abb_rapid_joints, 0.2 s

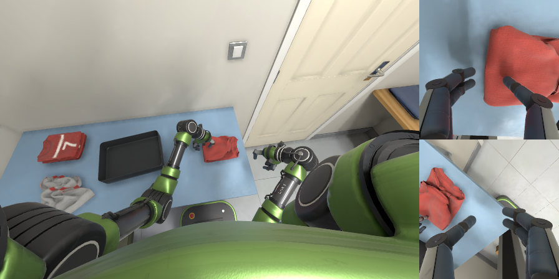R joints 44 -23 133 -128 102 -74, 319 -301 972, 12 12 -98, -70 -70 -17, 46, tips 0 -32 145, 12 31 147, -12 31 147. L joints -24 9 88 37 -82 112, 484 -30 879, 0 0 -100, -3 -100 0, 48, tips 0 33 146, 12 -32 147, -12 -32 147. Torso joints 716. Base. Head -8 62. Camera 96 -10 1703, 46 -7 -88, -14 -99 0
T_ROB_R: MoveAbsJ [44.1,-22.7,132.9,-128.5,102.1,-73.8], vmax, fine, tool0;
T_ROB_R: g_MoveTo 45.9;
T_ROB_R: Set_thumb [0.0,-31.8,145.3];
T_ROB_R: Set_index [11.5,31.0,146.6];
T_ROB_R: Set_middle [-11.5,31.4,146.8];
T_ROB_L: MoveAbsJ [-24.0,9.4,88.4,36.8,-81.8,112.3], vmax, fine, tool0;
T_ROB_L: g_MoveTo 47.9;
T_ROB_L: Set_thumb [0.0,33.2,145.6];
T_ROB_L: Set_index [11.5,-31.9,146.9];
T_ROB_L: Set_middle [-11.5,-31.7,146.5];
Set_torso [716.2];
Set_base [0.0,0.0,0.0];
Set_head [-8.1,62.0];

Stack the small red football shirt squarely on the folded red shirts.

T_ROB_R: g_MoveTo 45.6;
T_ROB_R: Set_thumb [0.0,-32.3,145.5];
T_ROB_R: Set_index [11.5,30.7,146.6];
T_ROB_R: Set_middle [-11.5,31.8,146.7];
T_ROB_L: MoveAbsJ [-24.0,9.4,84.7,37.4,-79.1,109.8], vmax, fine, tool0;
T_ROB_L: Set_thumb [0.0,33.4,145.7];
T_ROB_L: Set_index [11.5,-32.4,147.1];
T_ROB_L: Set_middle [-11.5,-31.1,146.4];
Set_base [0.1,-0.2,0.0];
